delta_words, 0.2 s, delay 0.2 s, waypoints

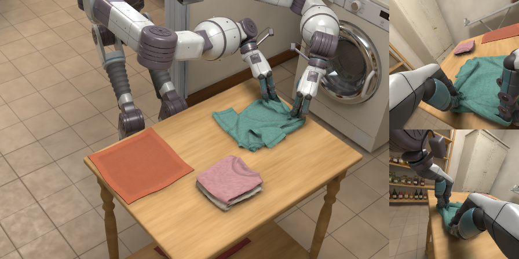R 316 1236 1602, 36 91 -22, 5 -25 -97, 0, tips 20 52 153, 30 63 155, 4 59 153. L 400 1235 1500, -16 98 -8, 20 12 97, 0, tips 22 -47 154, 30 -65 156, 4 -60 153. Base. Camera 2073, 2 66 75, 100 -3 0

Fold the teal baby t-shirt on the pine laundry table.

R near 4 tipnear 2 ccw 3t506538481i498473486m503490494 L right 2 near 8 tipaway 3 ccw 13 tipright 3t505458480i498529486m503510494
